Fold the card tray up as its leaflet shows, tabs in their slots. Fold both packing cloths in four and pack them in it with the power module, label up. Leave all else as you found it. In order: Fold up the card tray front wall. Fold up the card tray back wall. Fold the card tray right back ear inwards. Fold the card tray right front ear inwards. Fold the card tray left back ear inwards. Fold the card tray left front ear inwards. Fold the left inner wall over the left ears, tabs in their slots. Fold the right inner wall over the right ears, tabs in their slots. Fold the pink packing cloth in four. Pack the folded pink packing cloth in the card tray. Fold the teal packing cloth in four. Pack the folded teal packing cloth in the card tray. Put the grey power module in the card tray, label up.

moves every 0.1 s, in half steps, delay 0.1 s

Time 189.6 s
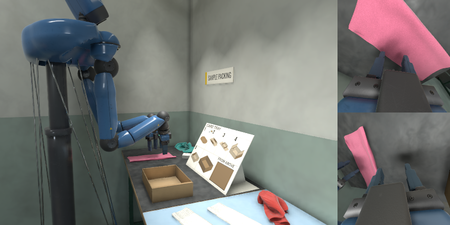C505 R491589546498593537529536411055e423560489 L475604606501600503428503431044e399554588

R497500486 L566508498499534501500
L566508498497536500500
L568508497497536500500
L568508497499534501500
L562506497499532501500
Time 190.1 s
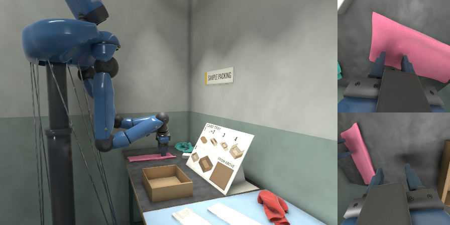C505 R490589542497592538528537412055e422560489 L492606605500600500410501456041e413547590

L537502497500520500500
hold
hold
hold
hold
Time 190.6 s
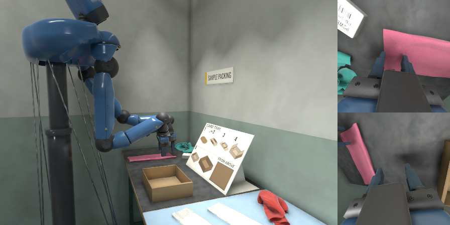C505 R490589542497592538528537412055e422560489 L501607604500600500404500471041e422540591

hold
R501502499
hold
R500500500
hold
